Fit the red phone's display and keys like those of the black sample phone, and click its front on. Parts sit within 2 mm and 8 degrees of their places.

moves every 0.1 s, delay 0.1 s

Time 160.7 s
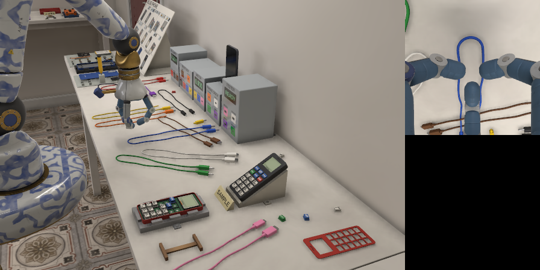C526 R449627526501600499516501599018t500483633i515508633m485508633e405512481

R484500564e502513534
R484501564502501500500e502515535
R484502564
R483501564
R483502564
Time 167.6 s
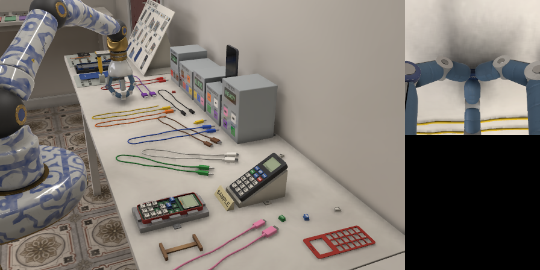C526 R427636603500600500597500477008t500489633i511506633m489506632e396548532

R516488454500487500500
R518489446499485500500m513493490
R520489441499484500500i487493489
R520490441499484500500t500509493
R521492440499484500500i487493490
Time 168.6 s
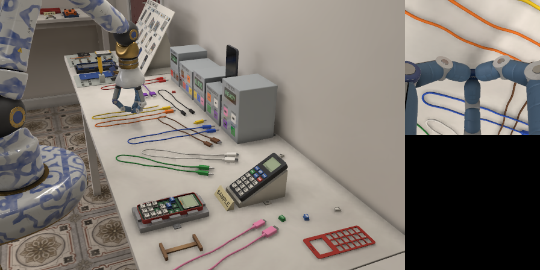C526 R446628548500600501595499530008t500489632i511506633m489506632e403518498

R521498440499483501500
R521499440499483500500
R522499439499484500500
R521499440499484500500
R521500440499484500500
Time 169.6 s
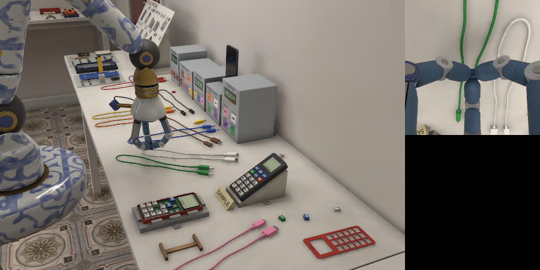C526 R467627486500600501562500578008t500489632i511506633m489506632e408511473

R521501439499484500500
R521501439499484500500
R521501440499484499500e521507491
R521501441499484499500
R520501443499484500500
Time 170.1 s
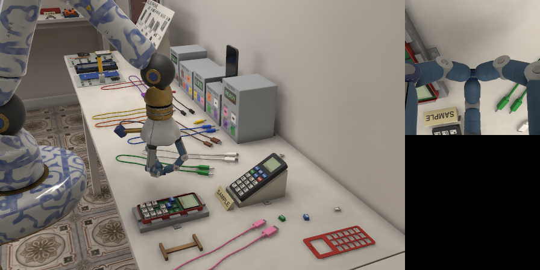C526 R477628455500600501537499593008t500489632i511506633m489506632e417513467

R517502451499487500500
R513504462499490500500
R509505475499493500500
R505505485499495499500
R503505492
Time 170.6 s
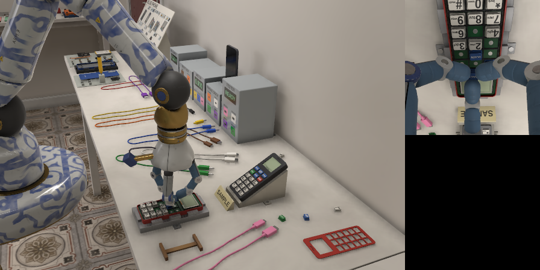C526 R485629432499600500516500599008t500489632i511506633m489506632e427518460

R501504497
R501503499500500500500
R500502500
hold
hold
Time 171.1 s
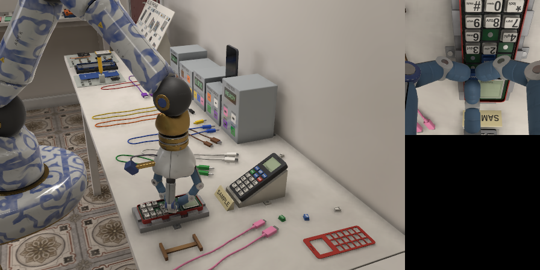C526 R486631430500600500514500599008t500489632i511506633m489506632e429519459

hold
R500502500
R501504500
hold
R500502500
hold
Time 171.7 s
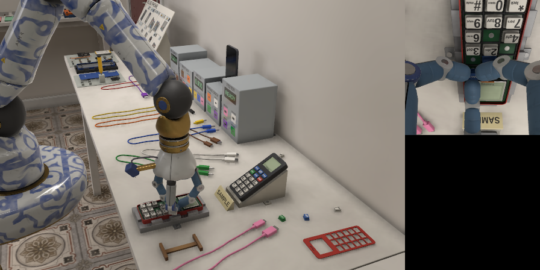C526 R486632430500600500514500599008t500489632i511506633m489506632e430519459

R500501500
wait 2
Rt500507495i490494492m510495493
Rt500502499i496498498m504498498
Rt500499500i501500500m499500500
Rt500498500i501501500m499501500
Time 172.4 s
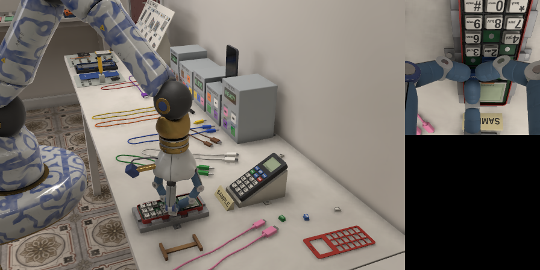C526 R486633430500600500514500599008t500488633i511506633m489506633e430519459

Rt500497500i502501500m498501500
Rt500495500i504502500m496502500
Ri503502500m497502500
hold
hold
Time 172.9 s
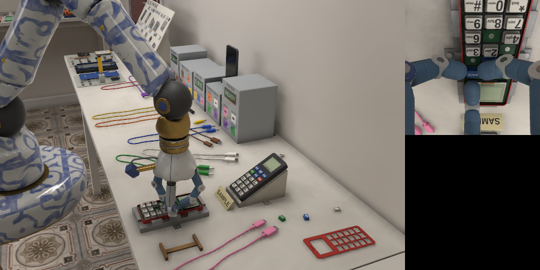C526 R486633430500600500514500599016t500484633i514508633m486508632e430519459

hold
R500495499500502500500
R502490496500505500500
R505489491500512500500
R508491486500519500500
R510493480500527500500
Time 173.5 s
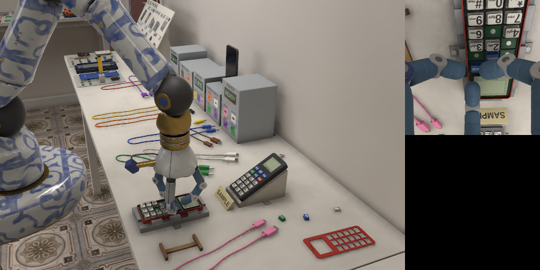C526 R487630428500600500523500597018t500483633i514508633m485508633e430519459

R512494475500533500500
R514496473500536500500
R515498472500537500500
R514499472499537499500e520516498
R514499472499536499500e520516498
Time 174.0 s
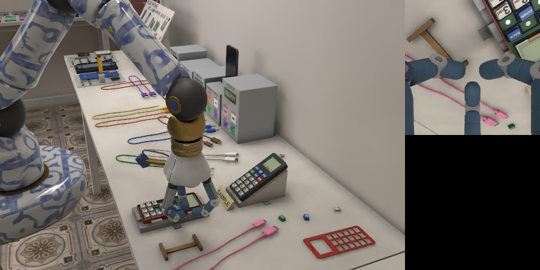C526 R494627416499600501573500569018t500483633i514508633m485508633e437524456

R513498474499535500500
R512498475500532500500
R510499480500526499500
R508499485499520499500
R505499490499514499500
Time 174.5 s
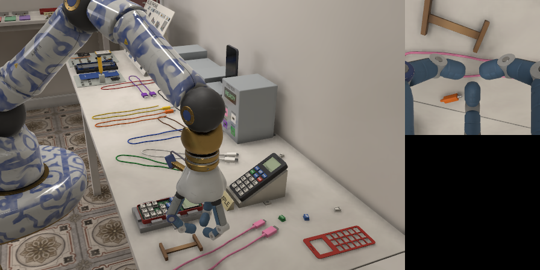C526 R500626404499600501598501521018t500483633i514508633m485508633e446532454

R503499494500508500500
R501499497
R501500499500501500500
hold
hold
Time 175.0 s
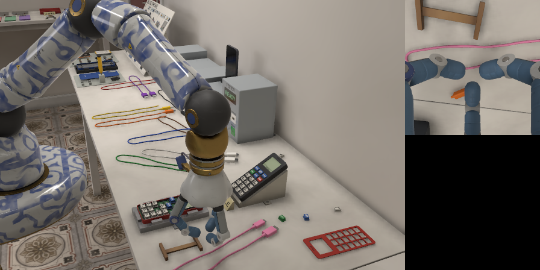C526 R502626400500600500600500502018t500483633i514508633m485508633e448535453

R499499500
R499496500e500496502
R500490500e500491501
R500483500e500484501
R500477500e499479500
R500473500e498476500
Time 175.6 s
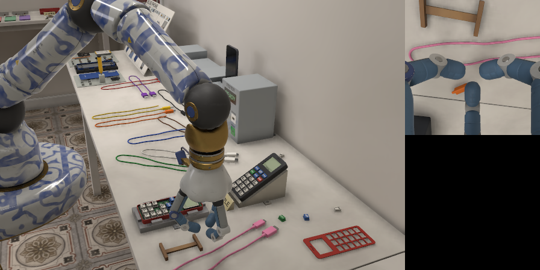C526 R502622400500600500600500502018t500483633i514508633m485508633e448531453

R500474500e499477500
R500477500e500478501
R500479500e500479500
R500479500e500479500
R500479500e500479500
